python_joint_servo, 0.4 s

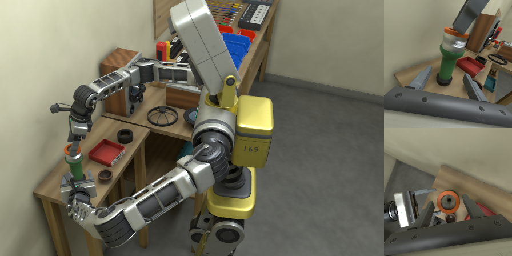R joints 84 12 -80 79 -110 82 40, 545 18 1034, 31 15 -94, 43 -90 -1, 68. L joints 74 44 -113 86 38 26 -146, 520 70 937, 40 -88 -24, -91 -42 0, 76. Torso joints 472. Base. Camera 34 1005 1960, 7 -78 -62, -99 -13 4
right.servo_j([1.462, 0.213, -1.398, 1.373, -1.927, 1.423, 0.706])
right.gripper.move(0.068)
left.servo_j([1.290, 0.769, -1.977, 1.508, 0.657, 0.449, -2.553])
left.gripper.move(0.076)
torso.move(0.472)
base.move(0.000, 0.000, 0.000)

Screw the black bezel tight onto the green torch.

right.servo_j([1.495, 0.337, -1.362, 1.496, -1.843, 1.483, 0.573])
right.gripper.move(0.082)
left.servo_j([1.290, 0.768, -1.977, 1.508, 0.657, 0.448, -2.553])
